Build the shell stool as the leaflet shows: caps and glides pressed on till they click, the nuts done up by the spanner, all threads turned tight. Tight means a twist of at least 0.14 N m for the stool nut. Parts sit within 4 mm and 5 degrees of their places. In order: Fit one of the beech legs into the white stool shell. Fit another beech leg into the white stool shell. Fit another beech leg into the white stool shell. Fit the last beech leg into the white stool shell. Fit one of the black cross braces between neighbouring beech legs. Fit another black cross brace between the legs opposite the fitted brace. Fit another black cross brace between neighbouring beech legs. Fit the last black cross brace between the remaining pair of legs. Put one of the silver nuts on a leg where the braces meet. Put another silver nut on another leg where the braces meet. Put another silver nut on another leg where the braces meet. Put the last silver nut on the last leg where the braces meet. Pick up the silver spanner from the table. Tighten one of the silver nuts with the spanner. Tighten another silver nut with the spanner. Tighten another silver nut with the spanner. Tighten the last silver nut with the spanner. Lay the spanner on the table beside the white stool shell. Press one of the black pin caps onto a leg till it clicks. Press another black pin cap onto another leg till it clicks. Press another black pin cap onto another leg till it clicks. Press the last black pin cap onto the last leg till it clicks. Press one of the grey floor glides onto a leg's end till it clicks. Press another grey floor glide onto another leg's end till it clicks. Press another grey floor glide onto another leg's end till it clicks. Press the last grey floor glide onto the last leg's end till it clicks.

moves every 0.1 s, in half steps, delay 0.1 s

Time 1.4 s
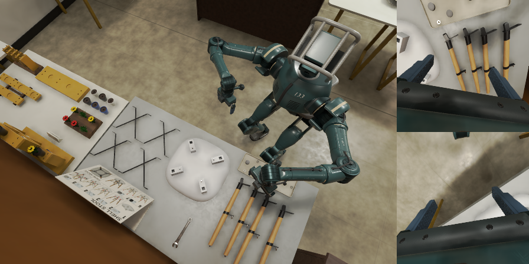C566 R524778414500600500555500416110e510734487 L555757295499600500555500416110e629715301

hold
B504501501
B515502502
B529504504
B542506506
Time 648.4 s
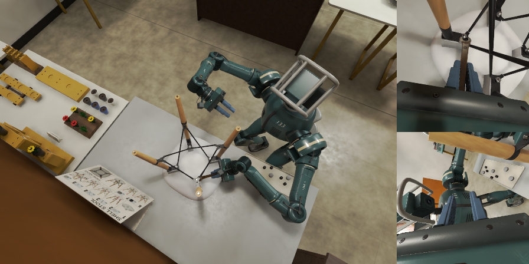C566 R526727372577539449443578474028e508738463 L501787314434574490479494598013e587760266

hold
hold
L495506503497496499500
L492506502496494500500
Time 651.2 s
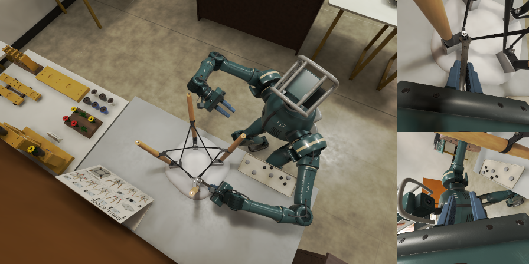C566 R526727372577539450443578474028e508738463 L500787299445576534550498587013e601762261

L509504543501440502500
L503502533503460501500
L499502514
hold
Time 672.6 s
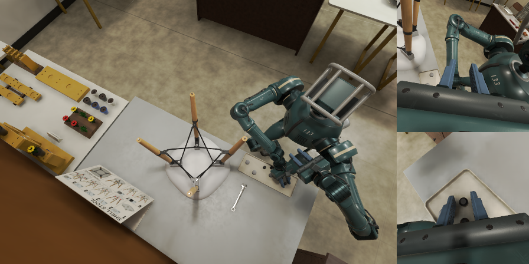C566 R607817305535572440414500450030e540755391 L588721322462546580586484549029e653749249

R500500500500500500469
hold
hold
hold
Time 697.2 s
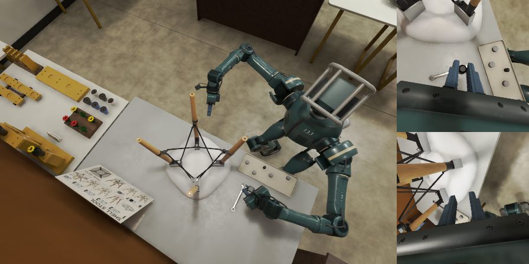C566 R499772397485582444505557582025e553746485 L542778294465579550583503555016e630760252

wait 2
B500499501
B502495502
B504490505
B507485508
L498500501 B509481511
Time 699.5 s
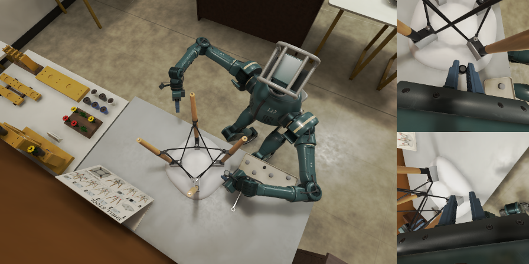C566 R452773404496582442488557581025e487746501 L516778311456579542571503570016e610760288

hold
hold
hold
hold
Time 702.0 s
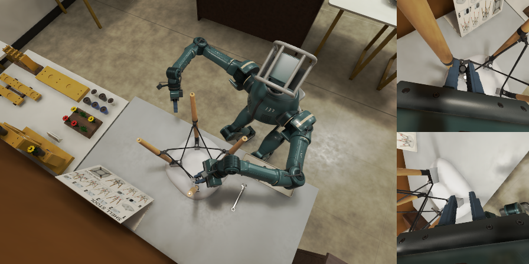C566 R451773404497582442488557581025e486746501 L481742298431572488482500598016e584738300

L479508496
L495514499
L500512500
L500508500
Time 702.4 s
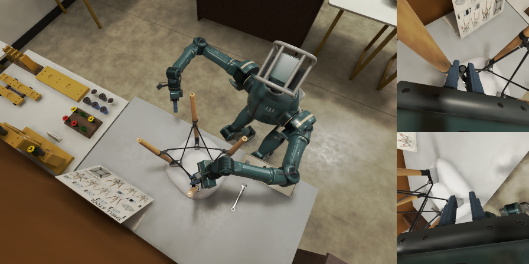C566 R451773404497582442488557581025e486746501 L478745297432572488482500598016e582738301

L500510500
L500516500
L500520500
L500522500
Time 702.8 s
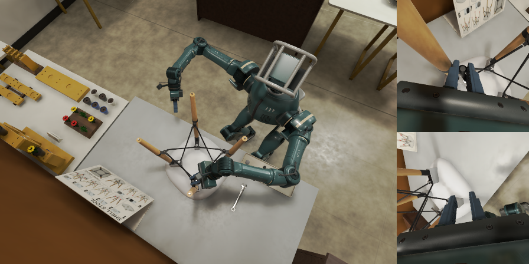C566 R451773404497582442488557581025e486746501 L478747297432572488482500598016e583740300

L500530500
L500538500
L498540501
hold
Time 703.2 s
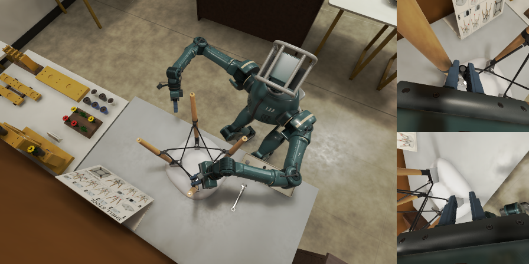C566 R451772404496582442488557581025e486746501 L478747297429569487482500598017e584741299

L498536501
hold
L498532501
L498520501501500495500
L500506500500500500500
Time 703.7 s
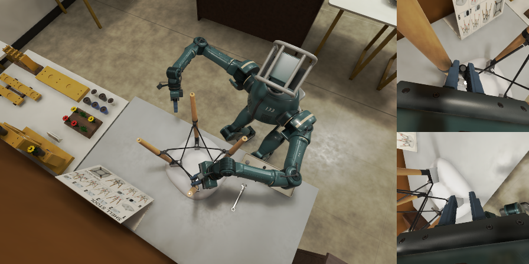C566 R451773404496582442488557581025e486746501 L478747297429570487482500598016e584741299

L500498500
L500494500
hold
hold
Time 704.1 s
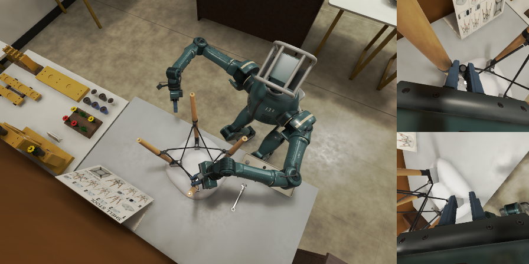C566 R451773404497582442488557581025e486746501 L478747297430570487482500598016e584741299

L501492502
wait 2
L500496500500500500510
L500498500500500500509
L501502502
hold
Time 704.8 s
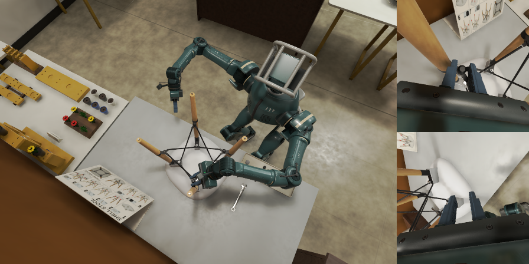C566 R451772404497582442488557581025e486746501 L478746297430570487482500598025e584740299

hold
hold
hold
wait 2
R526508490498488504505 L504484500
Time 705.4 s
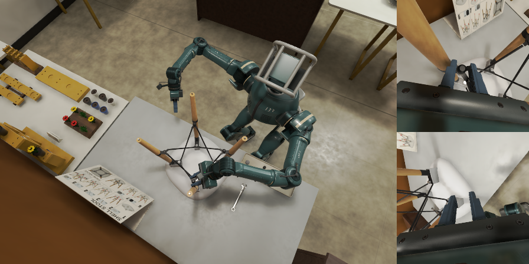C566 R451773404497582442488557581025e486746501 L478747297430570487482500598025e584741299

R557518479493474508500 L507466500
R583526468490462510500 L513458502499500503500
R603532462486454512500 L513464502
R613536460486450515500 L508480502500500500500
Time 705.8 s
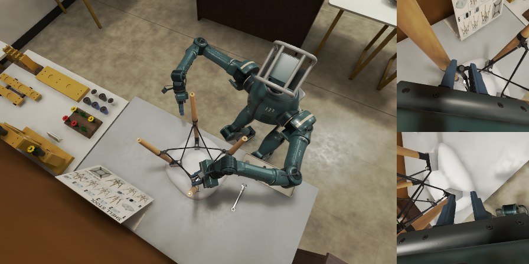C566 R465777399505578438467560573030e486749503 L480740298429569487482500598025e585737300

R615536464486450515500
R617536467483450514500 L500500500
R619536471483452514500e493504492
R618536469481452515500e487496477
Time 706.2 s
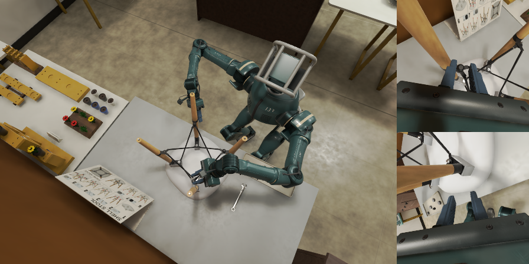C566 R491785391520572434436561547030e485751501 L481739298429570487482500598025e585737300

R616534461479450516500
R611530448479448516500
R607526437479448516500
R601524426478448515500
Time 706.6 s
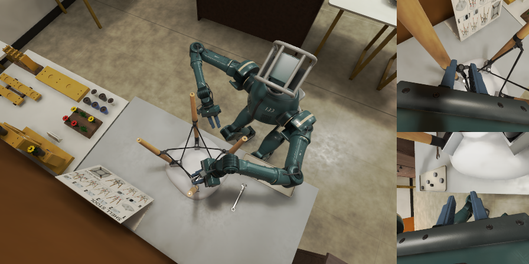C566 R516792381537566434418556509030e478750487 L481739298429570487482500598025e585737300

R595522420477448516500
R593520417474450515500e475512364
R594520414474452515500
R593520417473454518500
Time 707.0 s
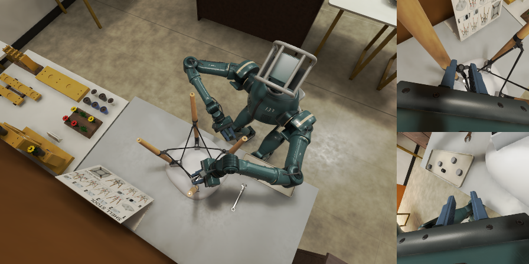C566 R537797364555560441417544467030e472753457 L481739298429570487482500598025e585737300

R592520419472454516500
R595522420471456517500
R593524421471458517500
R589522426472460516500
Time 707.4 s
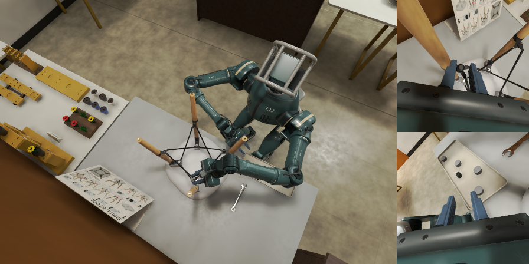C566 R558801347566556450430523433030e477763430 L481739298429570487482500598025e585737300

R583520432474464515500
R568518442477472513500
R550514458483480510500
R525508476491490505500
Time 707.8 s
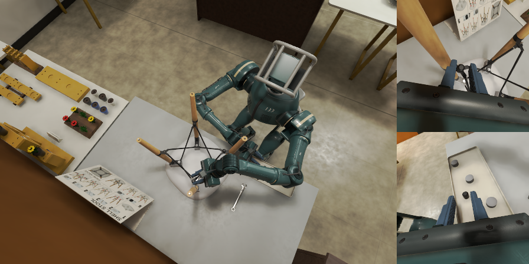C566 R575805333572555458448503415030e487771413 L481739298429570487482500598025e585737300

hold
R499500498500500500500
hold
hold
R505512497
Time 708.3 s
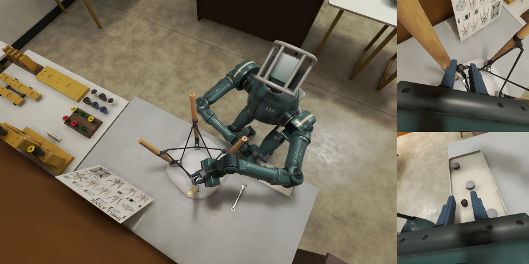C566 R577806331573555459451500413030e488772411 L481739298429569487482500598025e585737300

R511526496
R517538497
R517544497e514516488
R513536495
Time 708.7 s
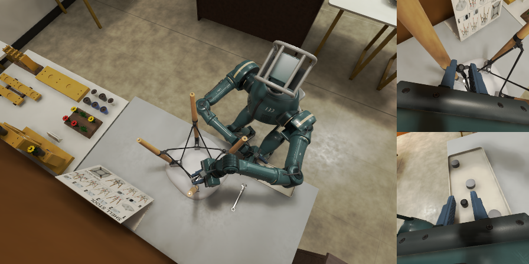C566 R580812331573554459451500413030e491775409 L481739298429569487482500598025e585737300

R507524496
R502512499
R500504500
hold
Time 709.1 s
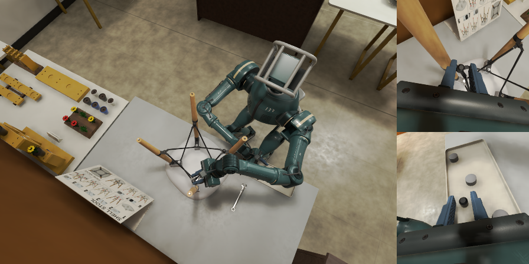C566 R581817330573555459450500413030e492777409 L481739298429569487482500598025e585737300

R500500500500500500470
hold
hold
hold
hold
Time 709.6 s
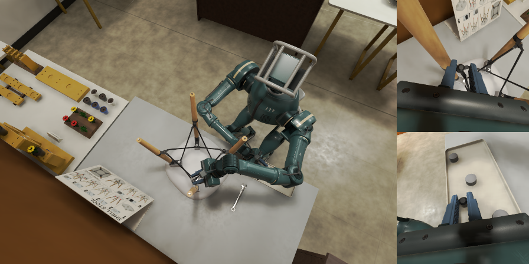C566 R581817330573554459451500413016e492777409 L481739298429569487482500598025e585737300

hold
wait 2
R500470500
R498438501
R494412513505506504500
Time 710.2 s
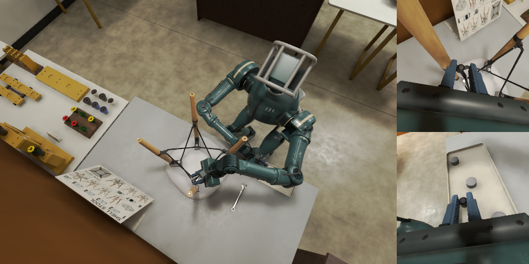C566 R581810330573555459450500413015e491773408 L481739298429569487482500598025e585737300

R486396524508514509500
R474396538514520517500
R461402548518528520500
R445406548518532520500
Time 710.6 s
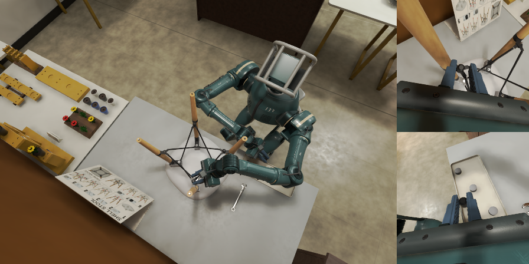C566 R575788338559566454437502422015e488744414 L481739298429569487482500598025e585737300

R428408544518534520500e498388568
R417414536516534516500e498412573
R409418527512532514500
R403424519509530511500
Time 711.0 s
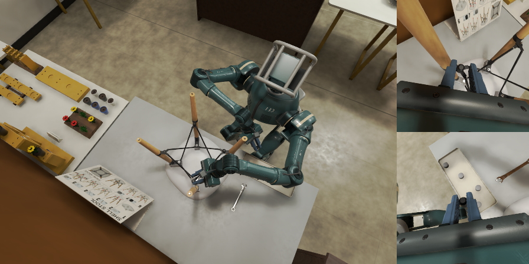C566 R558769346537578450420500441015e487724430 L481739298429569487482500598025e585737300

R398426515506528510500
R395428514505526509500
R393430511502524508500
R393432506501522506500
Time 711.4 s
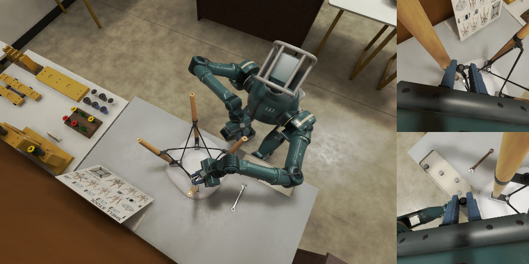C566 R535753349522582447409496458015e486719443 L481739298429569487482500598025e585737300

R393434506501520506500
R392436504500520504500
R391436503497520502500e502492527
R390442501496518500500e500494521
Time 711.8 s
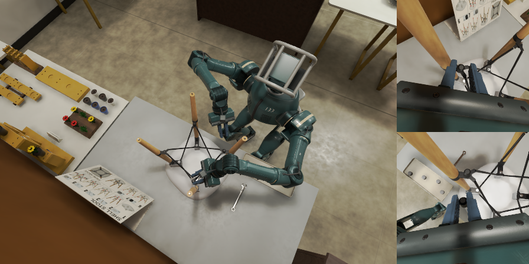C566 R511738350511582444404494472015e485718449 L481739298429569487482500598025e585737300

R387444500496518500500
R384450500493520500500
R382458496490520499500
R379472494486520496500
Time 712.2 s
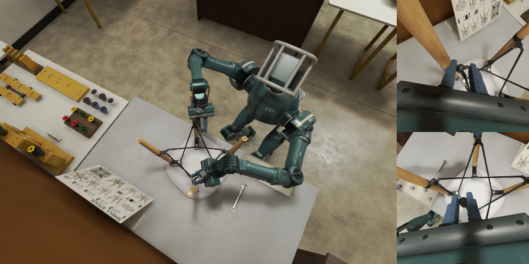C566 R485727350503579438401494486015e485718451 L481739298429569487482500598025e585737300

R378486489484522496500
R380510484479522496500
R384532479475524496500
R398554475471522498500
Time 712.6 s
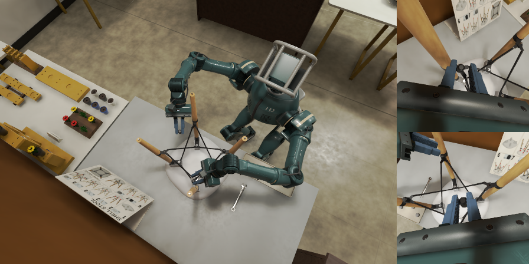C566 R459729347495569427400497504015e481725451 L481739298429569487482500598025e585737300

R415564473471520498500e475550521
R441560474476516498500
R463546480483512498500
R484526488
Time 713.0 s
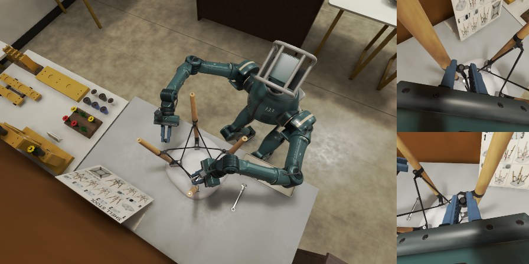C566 R445741342486555417401500516015e476735454 L481739298429569487482500598025e585737300

R495510496497502499500
hold
hold
R500502488
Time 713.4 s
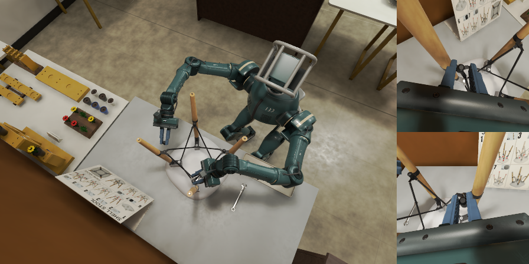C566 R444743341486554417401500517015e476736454 L481739298429569487482500598025e585737300

R498506473503500501500
R498512460
R497514458
R497516471
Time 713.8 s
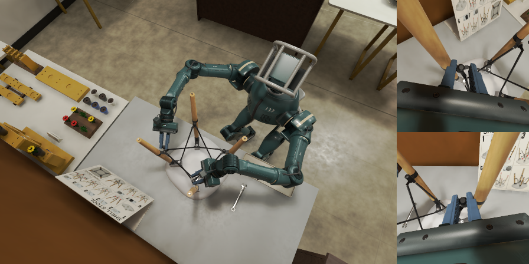C566 R443745334486555418401500517015e477736446 L481739298429569487482500598025e585737300

R498516489
R499514498
R499512498
R500512500
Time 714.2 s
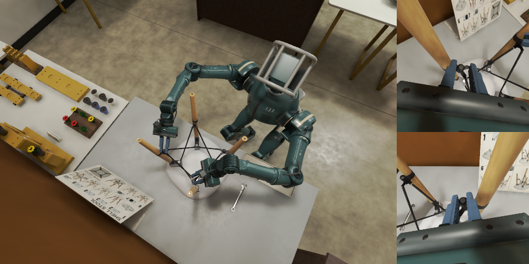C566 R443748332485555417402500517015e476737446 L481739298429569487482500598025e585737300

R500514500502500499500
R500518500
R500524500
R500534500
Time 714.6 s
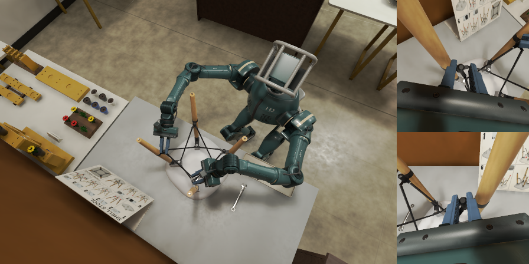C566 R443749332485553417402500517015e476738447 L481738298429569487482500598025e585737300

R499542498
R499542498
hold
hold
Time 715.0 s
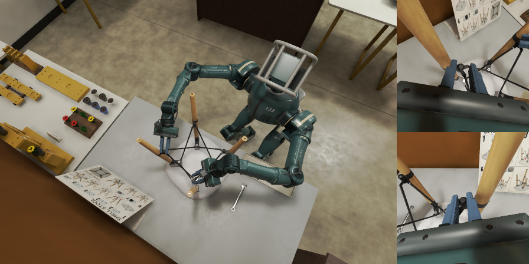C566 R443749333484552416402499518016e475739447 L481738298429569487482500598025e585737300

hold
R500522500504500500500
R500506500500500500500
R500498500
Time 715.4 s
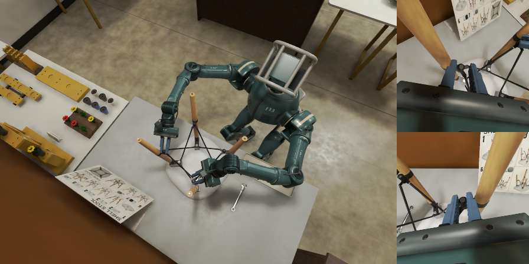C566 R443749333484551415402499518015e475739448 L481739298429569487482500598025e585737300

R500494500
R500492500
hold
hold
R500496500498500501510
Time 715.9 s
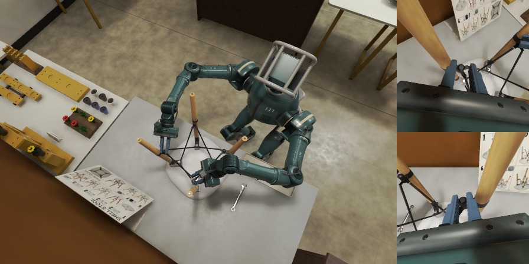C566 R443749333485552416402500518015e476739447 L481739298429570487482500598025e585737300

R500500500500500500500
hold
hold
hold
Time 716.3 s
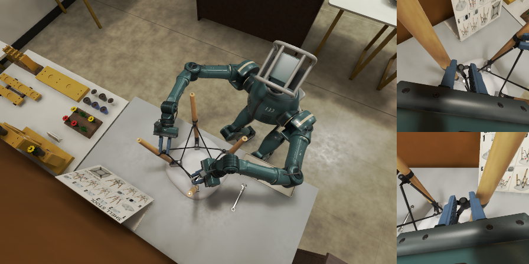C566 R443749332485552416402500518025e476739447 L481739298429569487482500598025e585737300

hold
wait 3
R502476511498500501500
R504454523498500501512
R511464542501494502500
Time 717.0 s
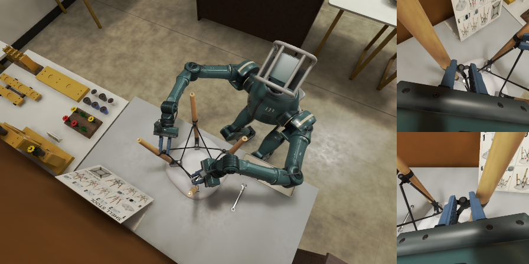C566 R443746334484552416402499518025e476737449 L481739298429570487482500598025e585737300

R514496561505488504500
R519528581506482506500
R526550593507476508500
R530564596508474507500
